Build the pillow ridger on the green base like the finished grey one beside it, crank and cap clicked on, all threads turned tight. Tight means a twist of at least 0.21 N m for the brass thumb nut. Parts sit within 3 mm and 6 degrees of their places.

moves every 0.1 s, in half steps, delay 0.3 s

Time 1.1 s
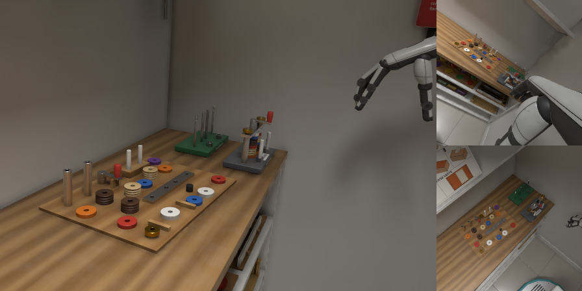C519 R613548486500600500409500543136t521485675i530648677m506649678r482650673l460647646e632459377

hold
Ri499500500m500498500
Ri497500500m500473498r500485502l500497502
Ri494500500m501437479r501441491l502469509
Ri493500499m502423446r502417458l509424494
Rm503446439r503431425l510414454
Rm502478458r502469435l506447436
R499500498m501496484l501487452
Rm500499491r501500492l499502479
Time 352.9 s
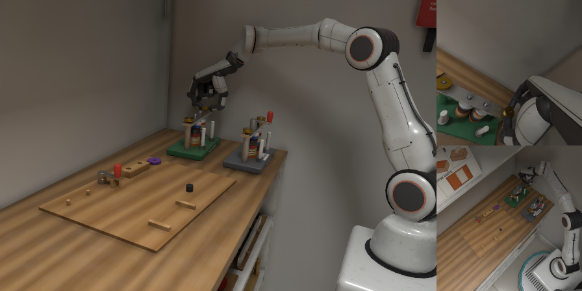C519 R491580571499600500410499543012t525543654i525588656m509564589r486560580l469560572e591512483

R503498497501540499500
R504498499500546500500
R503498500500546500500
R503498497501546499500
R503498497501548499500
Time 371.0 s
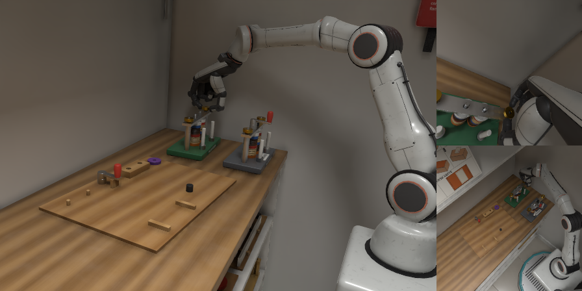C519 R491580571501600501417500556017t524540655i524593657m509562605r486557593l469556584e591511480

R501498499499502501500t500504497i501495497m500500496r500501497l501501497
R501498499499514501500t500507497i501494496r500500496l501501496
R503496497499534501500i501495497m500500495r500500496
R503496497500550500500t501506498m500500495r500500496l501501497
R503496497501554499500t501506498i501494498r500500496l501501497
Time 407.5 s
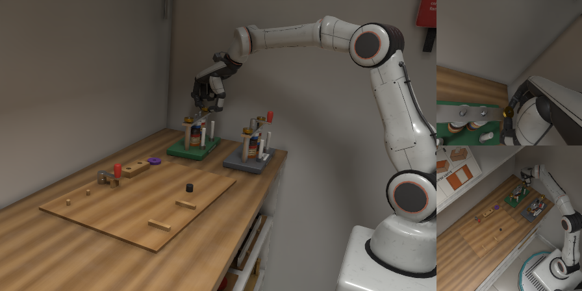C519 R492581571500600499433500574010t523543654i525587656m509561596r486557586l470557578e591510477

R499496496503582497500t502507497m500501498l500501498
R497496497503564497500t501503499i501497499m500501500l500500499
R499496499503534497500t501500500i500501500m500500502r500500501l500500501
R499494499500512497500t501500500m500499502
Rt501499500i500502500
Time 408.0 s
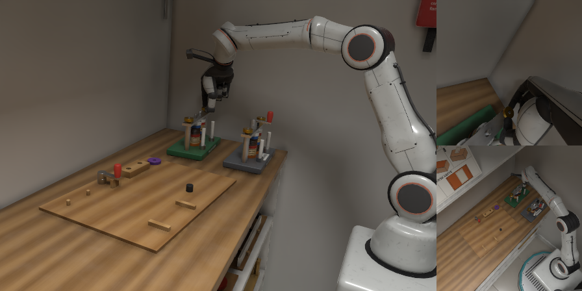C519 R492581570499600500491500600011t523542654i525587656m509562591r486558581l469559574e584512475

Rt501498500i500502500
Rt500497500i499503500
Rt499497499
Rt500499500i500503500m500500502r500500503l501499502
Rt501501500m500500507r500499503l501497504
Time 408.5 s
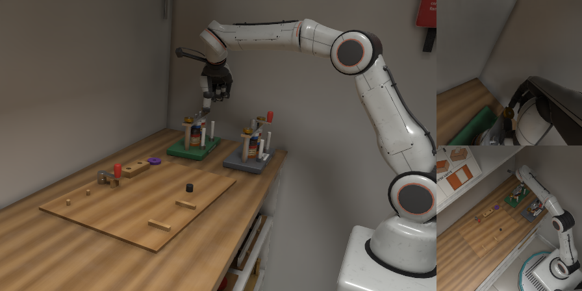C519 R492580570500600500506500600015t523539655i525590657m509561593r486558582l469559575e580515476

R503500500500496500500i500502500m500500509r500501506l500499503
R503498500500484500500m500500508r500500505l500499502
R503498500500454500500m500501505r500500506l500500502
R501496501500428500500m500501503r500499504l500500502
R501496501500426503500l501500502
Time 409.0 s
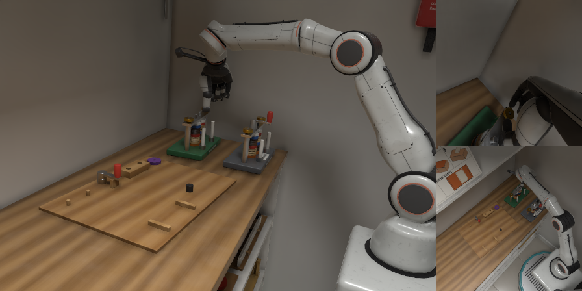C519 R492581570500600500505500600018t523538654i525594657m509561599r486557586l469556578e580515476

R501498501500434503500m500500501r499500502l501500502
R501498501500442503500m500500501l500500502
R501496501500446503500l500500503
R503496500500448503500r500500501
R500498500500448503500t501502500i500497500l501499502
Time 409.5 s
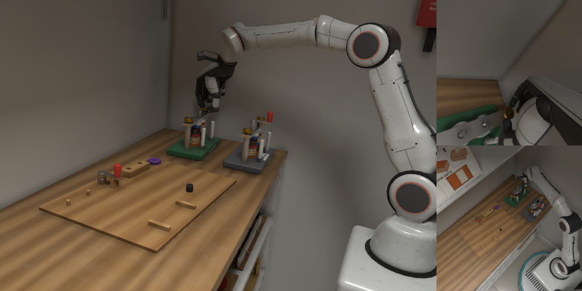C519 R491581571501600501445500583018t524539654i524594657m509562605r486557593l470556581e590510476

R500498500497448503500t501505500i501495500
R500498500497448503500i501495500
R500498500499462501500t500499500i501494500
R499498499499480501500i500499500
R500498497499496501500t500502499i500497498m500500499r500501498l500500499
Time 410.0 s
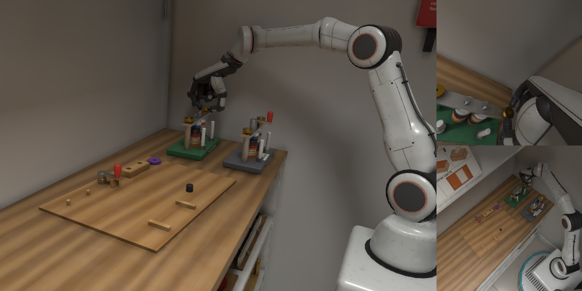C519 R491580571501600501414500551015t524541654i525592657m509562605r486557594l470556584e591511481

R503498497499508501500t500506498i500495497m500499495r500500496l501500496
R503498497499528501500t500505498r500500496
R503496497500546500500t500503499m500500495r500500496l501501496
R503496497501552501500t501503499m500500495r500500496l501501496
R503498497503554500500t501504499i501495498r500501496
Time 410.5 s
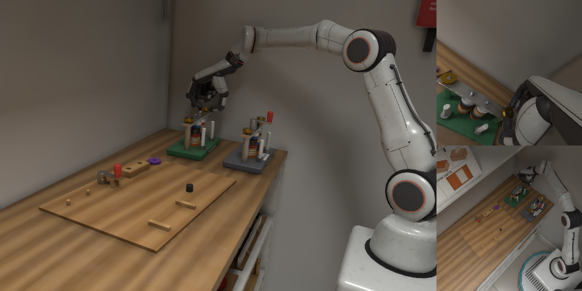C519 R491581571500600500408500539012t524542654i525588656m509561602r486557591l470556582e591513483

R503498497501554499500t501505498i501494497m500500496r500501496l500501497
R502496496501552499500t501506498m500500496r500501496l500501497
R502496496501556499500m500500496r500501496l500501497
R502496496501564499500t501508498i501492498m500501496r500501496l500501497
R500496497503572497500
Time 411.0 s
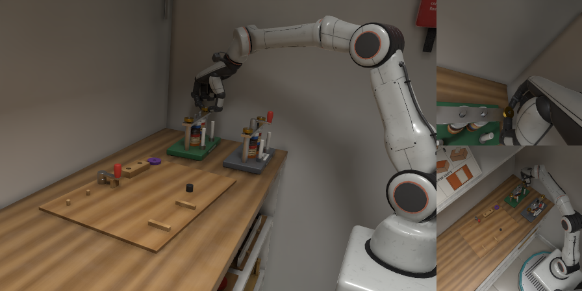C519 R492581571500600499434500575011t524542654i525588656m509561596r486557586l470557577e591510477

R500496497503580497500t501507498i501493498
R499496496503560497500t501503499i501498499m500500501r500500501
R499496499503530497500t501500499i500501499m500499502l500500501
R500496500500510497500t501499499i500502499
Rt501499499i500502499
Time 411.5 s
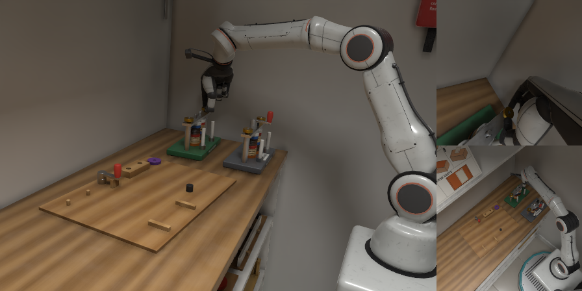C519 R492581571499600500492500600012t523542654i525587657m509562590r486558581l469558573e583513476

Rt501498500i500502500
R501498499t500498500i499503500
Rt500498500
R501498499500496500500t500499500i499502500m500500501r500500501l501499501
R501498499500490500500t501501500i500502500m500500507r500499506l501497504
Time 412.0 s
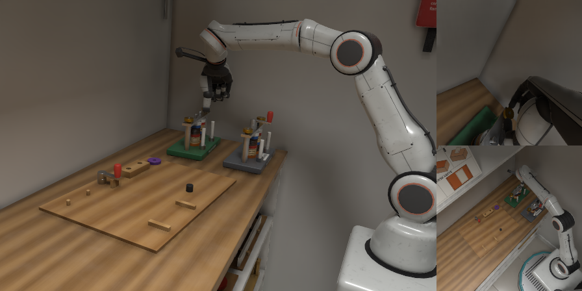C519 R492580570500600500506500600015t523539654i525590656m509561592r486558582l469558574e580515477

R503498500500464500500m500500509l500499504
R501498501500430500500m500500509l500499503
R501496501500422503500t500500501m500501506r499500503l500500502
R501496501500430503500r499500503l500500502
R501498501500438503500r500500503l501500502
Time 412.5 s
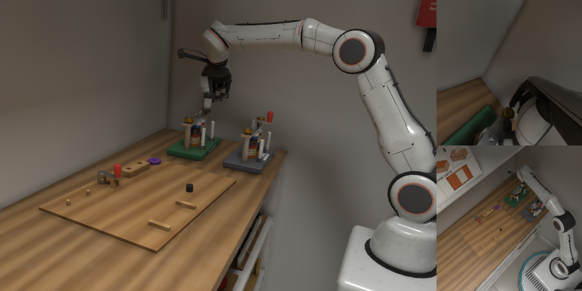C519 R492581571501600500485500599017t524539654i524594656m509561600r486557588l469556578e585512475

R501498501500444503500m500500501r500500503l501500502
R503496500500448503500r500500503l501500502
R500496500500450503500t500502500i500499501l500499504
R501498501497448503500t500505500i500496501
R500498500497448503500
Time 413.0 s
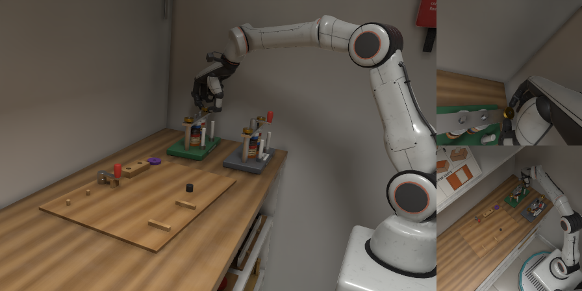C519 R491581571501600501430500572018t524538655i524594656m509562605r486557592l470556581e591510478

R500498500500460503500t500504500i500495500
R500496500500478503500t500498500i501494500l501500500
R501498499499494501500
R501498499497508500500t500501498i500498498
R503498497499526501500t501505498i501496497m500500497r500500497l500501497
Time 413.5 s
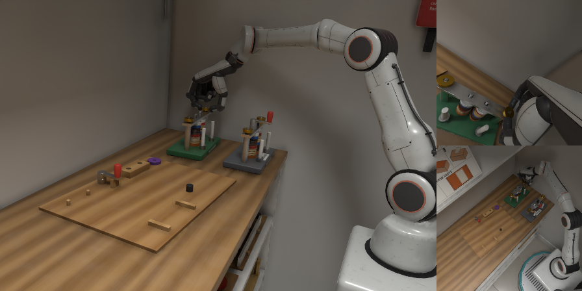C519 R491580571500600502407500538013t524542655i524590657m509562605r486557593l469555585e590513484

R504498496500544500500t501508497i501493496m500499495r500500496l501500496
R504496496500552500500r500500496l501501496
R502496496501552501500t500508498i501491497m500500495r500500496l501501496
R502496496503552500500t501508498m500500495r500500496
R502496496501552499500r500501496l500501497
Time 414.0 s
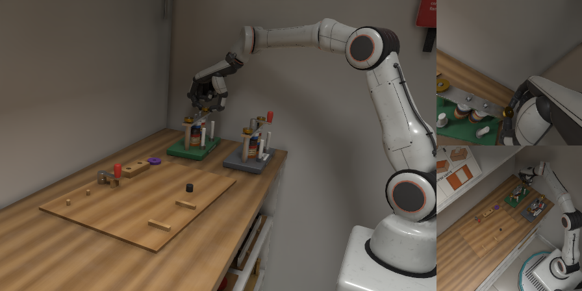C519 R491581571500600500414500551011t524542654i525588656m509562602r486557591l470556582e591511481

R502498496501556499500m500500496r500501496l500501497
R502496496501562499500m500500496r500501496l500501497
R500496497501572499500
R500498497503580497500t501507497i501492496m500501497r500501497l500501498
R500496497503564497500t501503499i501497499m500501500r500500499l500500499
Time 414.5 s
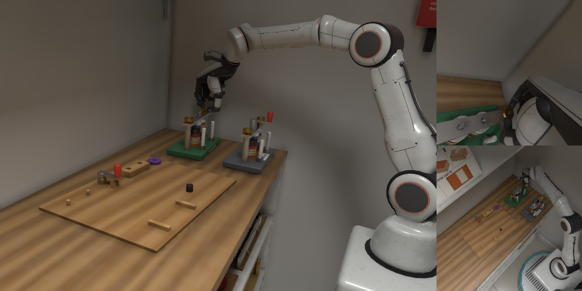C519 R492581571499600499456500590011t524542655i525587657m509561594r486558584l470558576e589510475

R499496499502534496500t500501500i500501500m500500502r500500502l500500501
R499496499500512497500t501500500i500502500
Rt501499500i500502500
Rt501498500i500502500
Rt500496500i499504500
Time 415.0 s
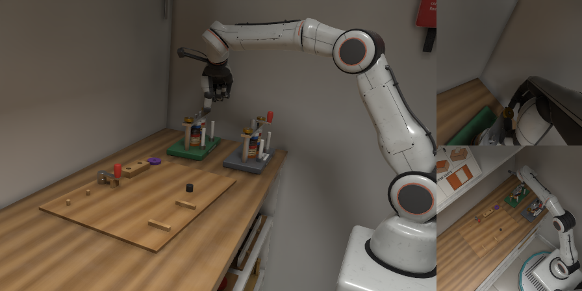C519 R492580570499600501505499600012t523541655i525588657m509562592r486558582l469558574e580514476

hold
Ri499504500m500500502r500499501l501499501
Rt501501500m500500506r500498504l501497504
R503498500500496500500i500501499m500500508r500498504l501498505
R503500500500484500500m499500508r500500503l500499505
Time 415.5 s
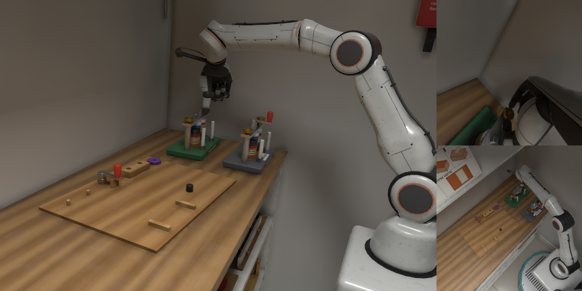C519 R491580570500600501506499600018t523537655i524593657m509562594r486558584l469558575e579515477

R503500500500452500500t500501500r500500503l500501504
R503496500500424500500m500500503r500500503l500500503
R503494500500422503500r500500503l500500502
R501496501500432503500r500500503l501499502
R501498501500440503500
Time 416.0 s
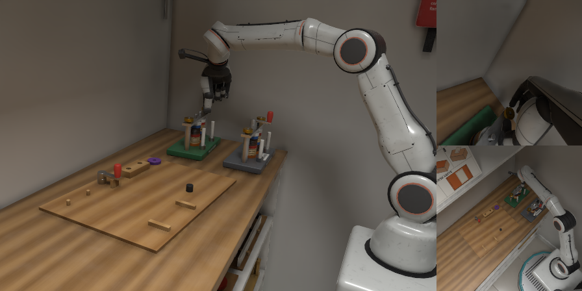C519 R491581571501600500488500599018t524538655i524595656m509561604r486556589l469556582e583513476

R501498501500446503500r499501502
R501496501500448503500
R500496500498450504500t500503499i500497500
R500498500497448503500t500505499i500495500
R500496500499450501500
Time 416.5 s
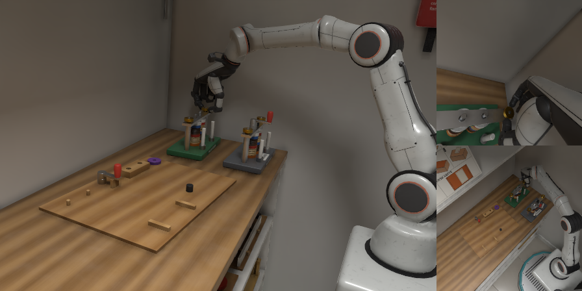C519 R492581571501600501431500573018t524538655i524595656m509561605r486556593l470555585e591510477

R500498500499464501500i500495500
R500498500497484503500t500497500i501495500
R501498499499500501500t500498500i500499500
R501498499499512501500t500502499i500498499m500501499r500500499l500500499
R503498497499530501500t501506498i501495497m500500496r500500496l501500496
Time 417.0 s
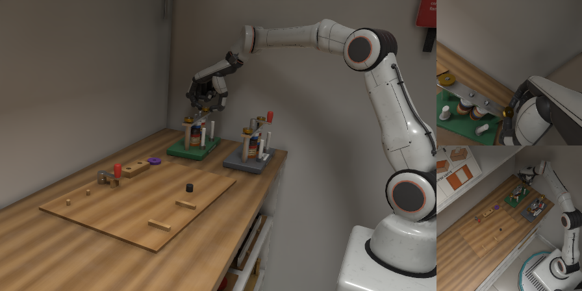C519 R491581571501600501407500537012t524542655i525590656m509561605r486557594l470555585e590513484

R504498499500546500500t501508497i502493496m500500495
R503496497503552500500i501493497m500500495r500500496l501501496
R502496496503552500500t501508498i501492497m500500495r500500496l501501496
R502496496501552499500m500500496r500501496
R502496496501554499500m500500496r500501496l500501497
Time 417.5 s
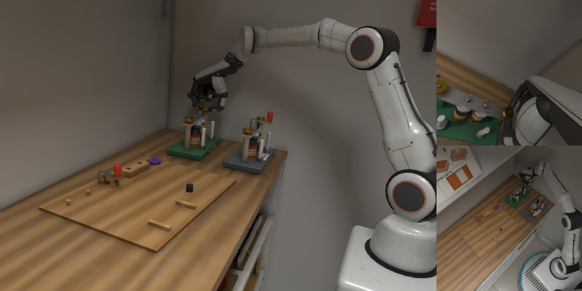C519 R491581571500600499418500558011t524542654i526588655m509562600r486557590l470555581e591511479

R502496496503560500500m500500496r500501496l500501497
R500496497501564499500m500500496r500501496l500501497
R500496497503574497500m500501496r500501496l500501497
R500496497503578497500t501506498i501495498m500501498r500501498
R500496497503554497500t500502499i500498499m500500501r500500501l500500501
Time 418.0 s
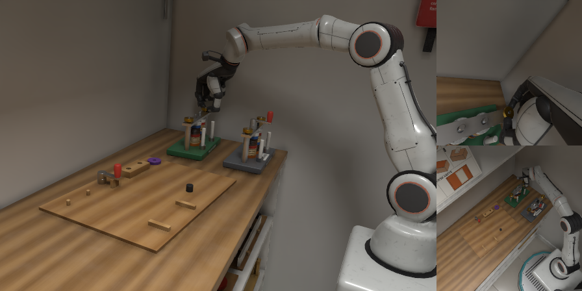C519 R492581571499600500454500589011t524542654i525587656m509562594r486557585l470557576e590509475

R499496499500524497500t501500500i500501500m500499503r500499502
Rt501499500i500502500
Rt501499500i500502500m500500501r500500501
Rt501498500i500503500
Rt500497500
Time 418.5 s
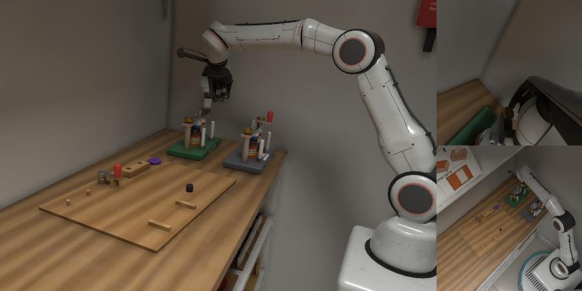C519 R492581570499600501505499600012t523541654i525588656m509562592r486558583l469558575e580514476

hold
Rt500499500i499502500m500500503r500500503l500499502
Rt500501500i499502500m500500507r500498504l501498505
R503498500500494500500m500500509r500498504l501498506
R503498500500476500500t501501500i500501500m500500507r500500503l501499506
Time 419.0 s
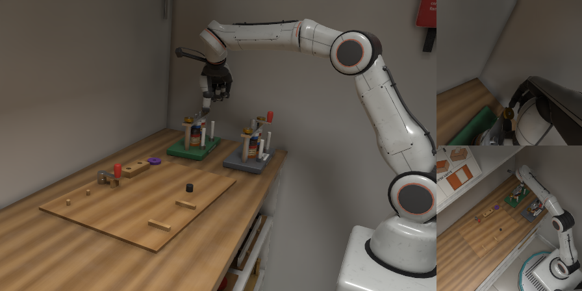C519 R492580570500600500506500600018t523538655i525592656m509562593r486558584l469558575e580515477

R503498500500444500500m500500505r500500503l500500503
R501498501500424500500r500500503l500500502
R501496501500426503500r499500503l500500502
R500496500500434503500
R501496501500444503500r500501502
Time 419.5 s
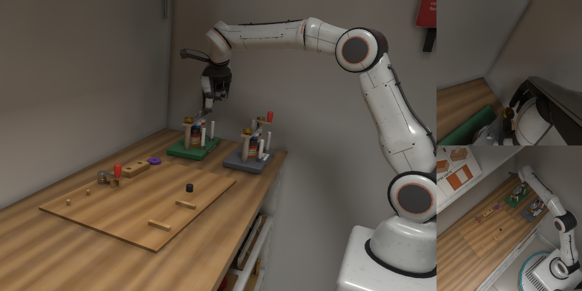C519 R492581571501600500484500599018t524539655i524594656m509562604r487556590l470556583e584512475

R501496501500446503500
R501498501500446503500r500501501
R500498500498448504500t500504500i500496500
R500496500497448503500t500505500i500495500
R500496500499450501500
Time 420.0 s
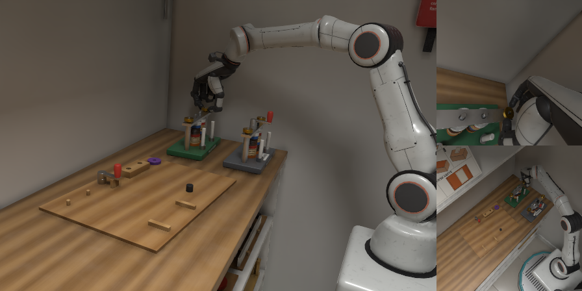C519 R491581571502600501430500571018t524539655i524594656m509562605r486557593l470556585e591510477

R500498500500466503500t500498500i501495500
Ri501495500
R501498499499500501500t499500499i500499499
R503498497499512501500t500504499i500497498m500500498r500500498l501500498
R503498497499534501500t500507498i501494497m500499495r500500496l501500496
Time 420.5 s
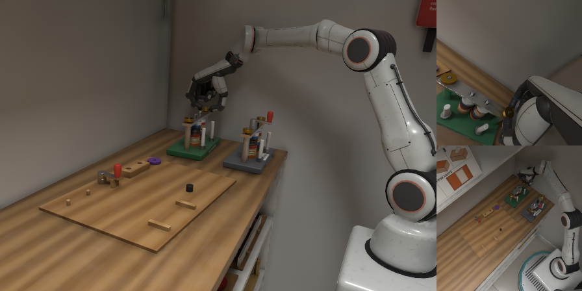C519 R491581571501600502406500534013t525541655i525589657m509562605r486557594l470556585e590513485

R503496497500550500500t501507498i501493497r500500496
R503498497501554499500m500500495r500500496l501501496
R503496497501554499500m500500495r500500496l501501496
R503496497503552500500t501508497i501492497r500501496
R502496496503554500500m500500496r500501496l500501497
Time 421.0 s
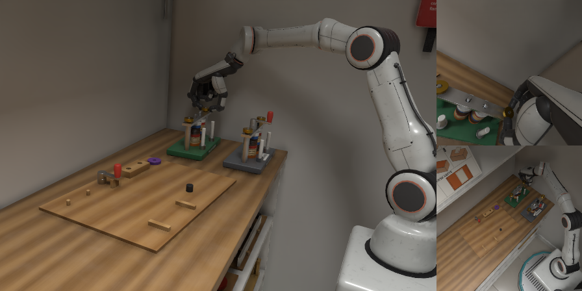C519 R491581571500600500415500553011t524542654i525588656m509561601r486557590l470556582e591511481

R502496496501558499500m500500496r500501496l500501497
R502496496501564499500
R500496497501574499500t502508498m500501497r499501497l500501497
R500496497503578497500t501506498i501494498
R500496497503556497500t500502499i500498499m500500501r500500501l501500500
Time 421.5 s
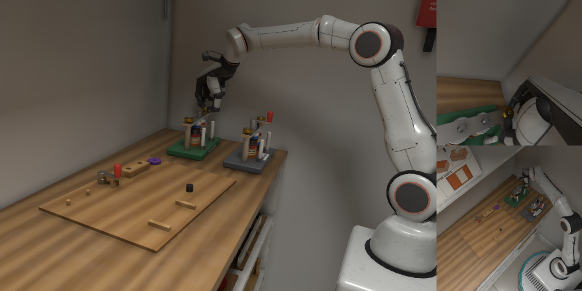C519 R492581571499600499453500588010t524542654i525587656m509561594r486558584l470558576e589510475

R499496499500526497500t500500499i500501500l500499502
Rt501499500i500502500
Rt501499500i500502500l500500501
R501496499501500499500t501498500i500502500
Rt500497500i499503500
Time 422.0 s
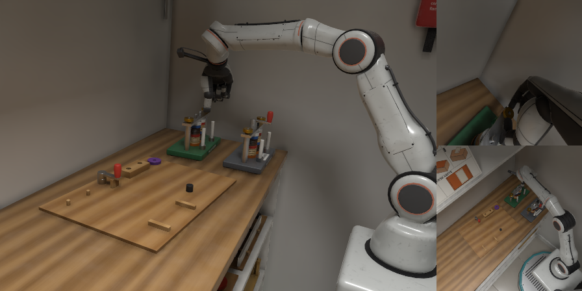C519 R492581570499600500506500600013t523541654i525588656m509561593r486558583l469558575e580515476

hold
Rt501500500i499503500m500500505r500499503l501498503
R503500500500498500500t501501500i500502500m500500509r500497504l501498506
R503500500500494500500m499500509r500497505
R503498500500478500500m499501507r500500503l500500505
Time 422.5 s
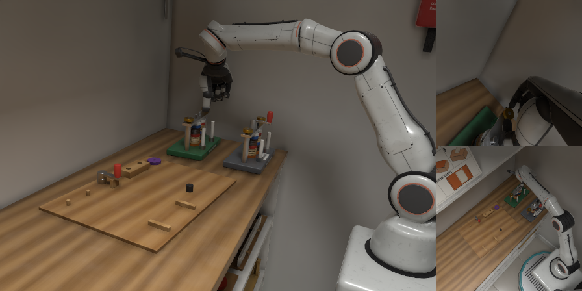C519 R492580570500600501506499600017t523538654i524592657m509561593r486558583l469558576e579515476

R503498500500446500500r500500503
R503498500499426501500l500500502
R501496501499426501500m500500501r500500502
R501496501500434503500r499501502l501500501
R500498500500442503500
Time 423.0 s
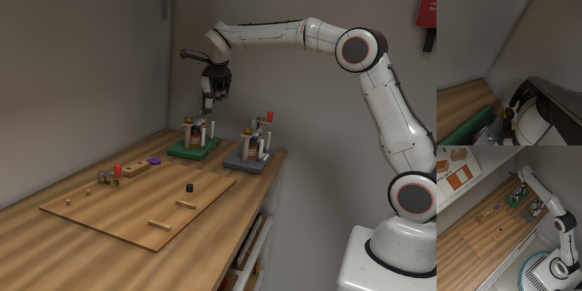C519 R492581571501600501485499599018t524539654i524594657m509562604r487556590l470556583e584512475

R501496501500446503500r500501502
R501496501500448503500r500501502
R501498501498448504500t500503500i500496500
R500498500497446503500t500505500i500495500
R500496500499448501500i500495500
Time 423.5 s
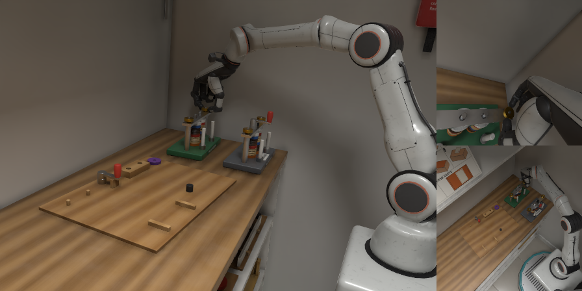C519 R491581571501600501427500568018t524539654i524594657m509561605r486556593l470556585e591510478

R499496499499464501500t500499500i501495500
R499498499499484501500t500498500i501498500
R501498499499498501500t500502499i501497498r500500499l500500499
R503498497499512501500t500506498i500495497m500500496r500500496l500500496
R503498497499532501500t501507498i501494497l501500496
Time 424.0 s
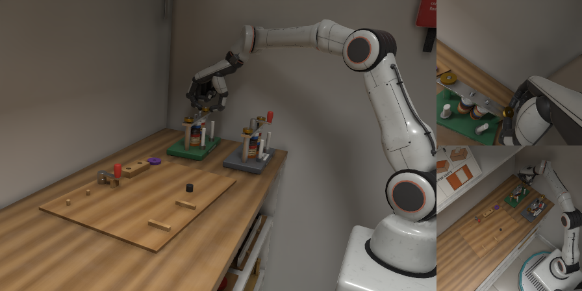C519 R491580571501600501406500534013t524541655i525590657m509561605r486557594l470556585e590514485

R503498497501548501500t501505498m500500495r500500496l501501496
R503496497501554501500t501505498i501495498m500500495r500500496l501501496
R502496496501554499500t501506498i500494498r500500496
R502498496501554499500i500494497m500500496r500501496l500501497
R502496496503554500500t501508498i501492497m500500496r500501496l500501497
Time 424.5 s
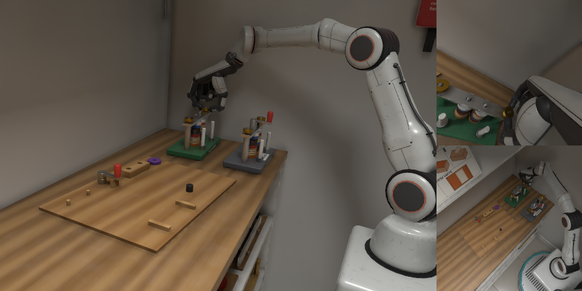C519 R491581571500600500415500552011t524542654i525588656m509561601r486557590l470556580e591511481

R500496497501556499500t502508498m500500496r500501496l500501497
R500496497501562499500m501500496r499501496l500501497
R500496497503572497500m500501497l500501497
R500496497503580497500t502507498i501494498m500501498r500501499
R499496499503560497500t500503499i500498499m500500501r500500501l500500501
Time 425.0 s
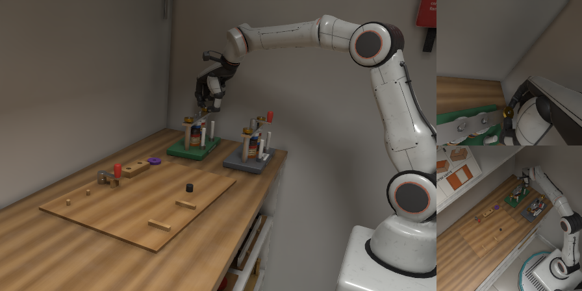C519 R492581571499600499453500588011t524542654i525588656m509562593r486557583l470558575e589510475

R499496499502528496500t500499500i500501500m500499502
R500496500500510497500
Rt501498500i500502500l501499501
Rt501498500i500502500
Rt500497499i500503499
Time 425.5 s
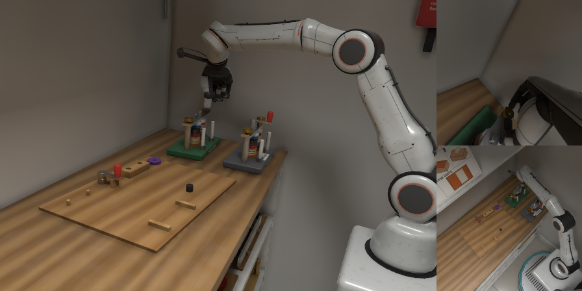C519 R492581570499600501505499600013t523541655i525588657m509562592r486558582l469559574e580514476

hold
Rt500499500i499503500m500500505r500499503l500499502
R501500499500498500500t500501501m500500508r500497504l501498505
R501500499500494500500m500500509r500499508l500499505
R503498500500484500500i500501500m500500507l500500505
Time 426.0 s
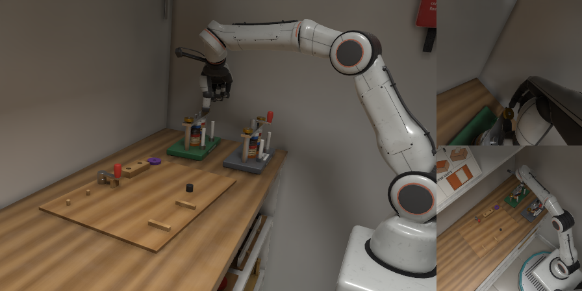C519 R492580570500600501506499600018t524537654i525592656m509561593r486558582l469558575e579515477

R503496500500454500500r500500504l500501504
R503496500500426500500m500501503r500500503l501500502
R503496500499426501500r500501502l501500502
R501498501500432503500r500501502l500499501
R501498501500438503500l500499501
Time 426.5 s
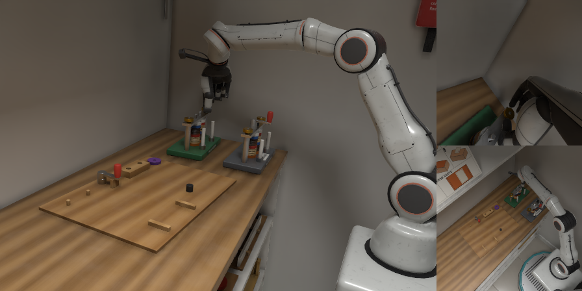C519 R492581571501600500488500599018t524538655i524594656m509561604r486556591l469557582e583513476

R501496501500444503500t501503500i500498500l500499501
R501496501498448504500t501505499i501495500
R500498500498450504500
R500498500500464503500t500503500i500495500
R500496500500482503500t499497500i500495500
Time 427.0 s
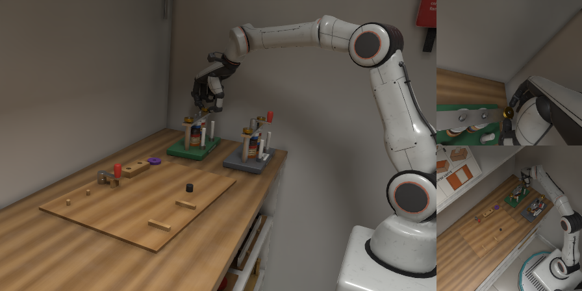C519 R491581571502600501432500573018t524539655i524594656m509562605r486557593l469556584e591510477

R500498500499496501500i500499500
R503498500499508501500t500502499i501498499m500500499
R503498497499526501500t501506498i501495497m500500496r500501496l501501497
R504498496500544500500m500499495r500500496l501501496
R502498496500552500500t500505498i500495497m500500495r500500496
